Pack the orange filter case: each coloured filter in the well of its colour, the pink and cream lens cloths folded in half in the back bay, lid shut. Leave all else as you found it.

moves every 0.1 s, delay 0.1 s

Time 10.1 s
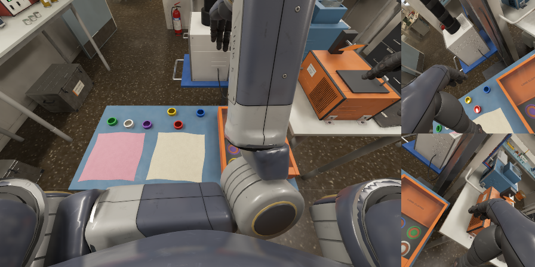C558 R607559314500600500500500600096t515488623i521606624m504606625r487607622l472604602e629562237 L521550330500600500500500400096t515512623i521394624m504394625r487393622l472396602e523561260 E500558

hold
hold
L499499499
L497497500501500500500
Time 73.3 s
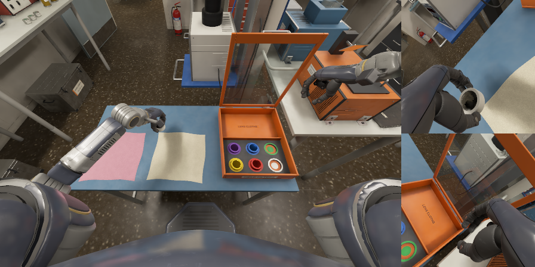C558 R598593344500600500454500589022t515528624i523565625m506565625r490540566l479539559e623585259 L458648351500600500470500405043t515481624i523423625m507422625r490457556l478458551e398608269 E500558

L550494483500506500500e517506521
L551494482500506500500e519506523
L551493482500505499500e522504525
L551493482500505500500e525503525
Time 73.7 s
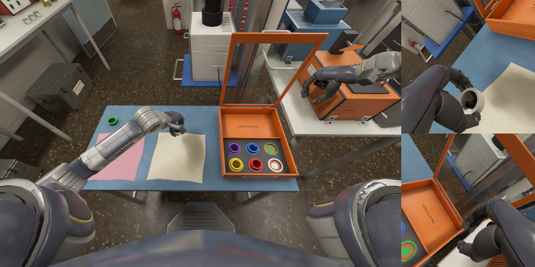C558 R598592343500600500454500589022t515528624i523565625m506565625r490540566l479539559e623584259 L480645343500600500461500408043t515481624i523423625m507422625r490457556l478458551e406610279 E500558

L551494482500506500500e528502526
L551495483500506499500e530501526
L550495483501506499500e532499526
L550496482501506500500e535498525
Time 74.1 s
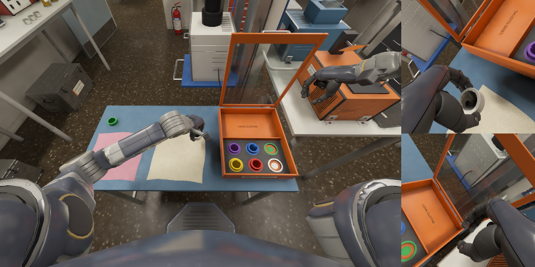C558 R598593343500600500454500589022t515528624i523565625m506565625r490540566l479539559e623585259 L500644337500600499455499411043t515481624i523423625m507422625r490457556l478458551e416611287 E500558

L551497482500506500500e539497523
L551498482500505499500e541496521
L551499481500505499500e541494518
L550499481500506500500e543492516
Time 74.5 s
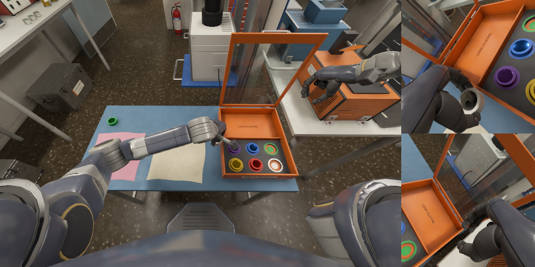C558 R598593343500600500454500589022t515528624i523565625m506565625r490540566l479539559e623584259 L523642329500600500447500415043t515481624i523423625m507422625r490457556l478458551e432609297 E500558

L550499482501506500500e544491513
L551499482501506499500e545491509
L551499482500506499500e546489506
L551499482500505499500e546487503
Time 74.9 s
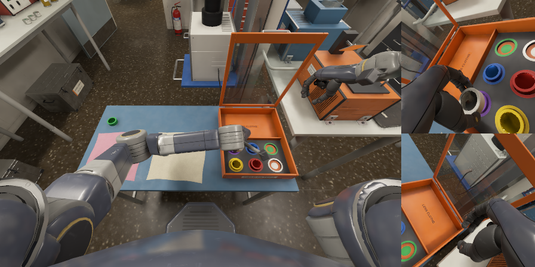C558 R597593343500600500454500589022t515528624i523565625m506565625r490540566l479539559e623584259 L549642321499600500439500421043t515481624i523423625m507422625r490457556l478458551e457604304 E500558

L551499482500505499500
L550499481500506499500
L550499482500506499500
L548499483501506499500
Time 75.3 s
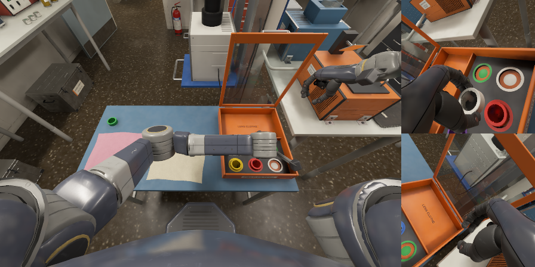C558 R597593343500600500454500589022t515528624i523565625m506565625r490540566l479539559e623584259 L571643313500600499433499426043t515481624i523423625m507422625r490457556l478458551e477598301 E500558

L538507486501505499500e535488488
L525518491
L512523496500501499500
L502522498
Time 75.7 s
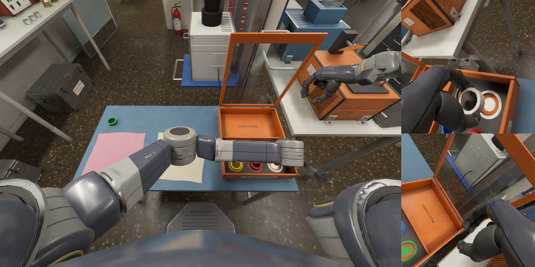C558 R597593344500600500454500589022t515528624i523565625m506565625r490540566l479539559e622584259 L586648308500600500429500430043t515481624i523423625m507422625r490457556l478458551e488596296 E500558

L498514499
L498505500
hold
hold
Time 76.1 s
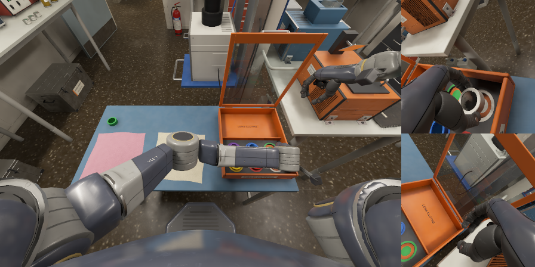C558 R597593344500600500454500589022t515528624i523565625m506565625r490540566l479539559e623584259 L587653308500600500429500430043t515481624i523423625m507422625r490457556l478458551e488597295 E500558

L499499499
hold
L499501498
L499506496
L499510495
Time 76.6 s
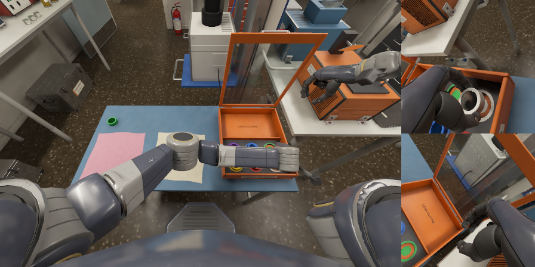C558 R597593344500600500454500589022t515528624i523565625m506565625r490540566l479539559e623584259 L587655307500600500429500430043t515481624i523423625m507422625r490457556l478458551e488598295 E500558

L499511497
L499510498
L499507499
L499504499
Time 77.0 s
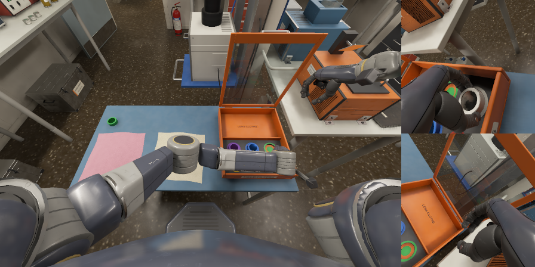C558 R597593344500600500454500589022t515528624i523565625m506565625r490540566l479539559e623584259 L587659307500600500429500430043t515481624i523423625m507422625r490457556l478458551e488599294 E500558

L499502499
hold
hold
L499499499
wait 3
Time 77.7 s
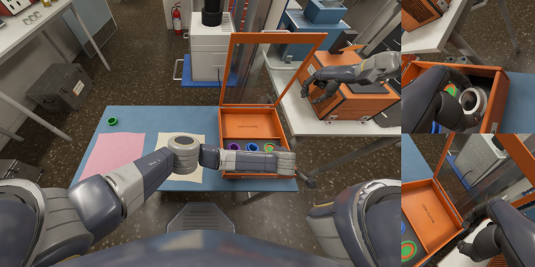C558 R597593344500600500454500589022t515528624i523565625m506565625r490540566l479539559e623585259 L587659307500600500429500430043t515481624i523423625m507422625r490457556l478458551e489600293 E500558

Lt501491499i500504500m500505499
Lt500497500i500501500m500501500
Lt500501500i500499500m500499500
Lt500502500i500498500m500498500
Lt500503500i500497500m500496500
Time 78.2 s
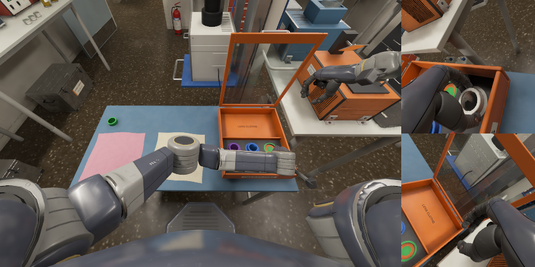C558 R597593344500600500454500589022t515528624i523565625m506565625r490540566l479539559e623584259 L587659307500600500429500430046t515483624i524422626m507421625r490457556l478458551e489600293 E500558

Lt500503500i500497500
Li500497500
Li500499500
L499497499
L499487499
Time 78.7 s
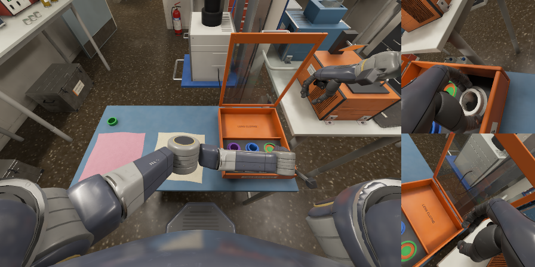C558 R597593344500600500454500589022t515528624i523565625m506565625r490540566l479539559e623584259 L587659307500600500429500430053t515486624i524418626m507418625r490457556l478458551e489600293 E500558

L497475500t500502500m500501500r500501502l500501501
L490466502r500500504l501502505
L481464505r500501503l500501503
L466476510500497501500r500502506l501502505e474501516
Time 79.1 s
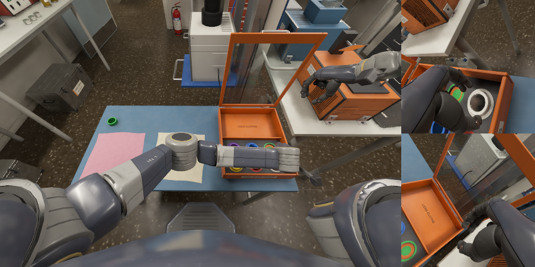C558 R597593344500600500454500589022t515528624i523565625m506565625r490540566l479539559e622584259 L584648308501600500429500430054t515487624i524418626m507418625r490457559l478460554e484598298 E500558

L453491513500494501500r500502505l500501504e463509514
L447499515500493500500r500500503e456514510
L446499516500494500500r500500502l500500502e455515506
L446499515500494501500r500500502e455514502
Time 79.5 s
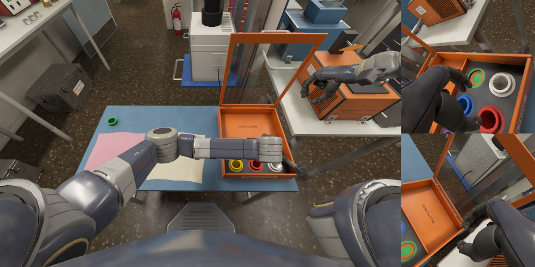C558 R597593344500600500454500589022t515528624i523565625m506565625r490540566l479539559e623585259 L564644314501600500435501424054t515488624i524418626m507419625r490459564l478461558e466603302 E500558

L446500515500494501500l501500501e455513498
L447500516500494501500e455512494
L447500515500494501500e455511491
L446499515500494500500e456510488
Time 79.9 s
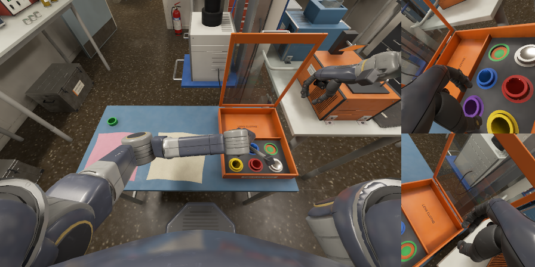C558 R597593343500600500454500589022t515528624i523565625m506565625r490540566l479539559e623585259 L541643321500600500442500419054t515488624i524418626m507419625r490459566l479461559e446609300 E500558

L446499516500495500500e457508485
L447499516499495501500e459506483
L447499515499495501500e461504481
L447500515500495501500e462503478
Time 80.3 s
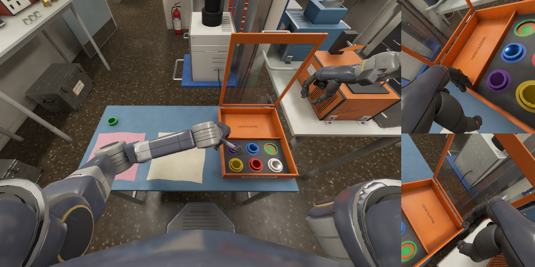C558 R598593343500600500454500589022t515528624i523565625m506565625r490540566l479539559e623585259 L518643329500600500449500414054t515488624i524418626m507419625r490459566l479461559e427612292 E500558

L447501516500495500500e464502476
L447502516500494500500e467501475
L447503516500493501500e470500474
L447503515500494501500e473498474
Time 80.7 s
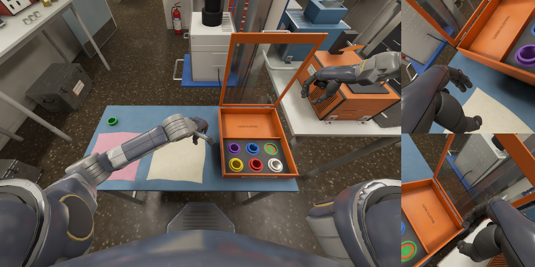C558 R598593343500600500454500589022t515528624i523565625m506565625r490540566l479539559e623584259 L495643336500600500456500410054t515488624i524418626m507419625r490459566l479461559e412613280 E500558

L447504515500494500500e474496475
L447503516500494500500
L447503516500494500500
L446503516500494500500
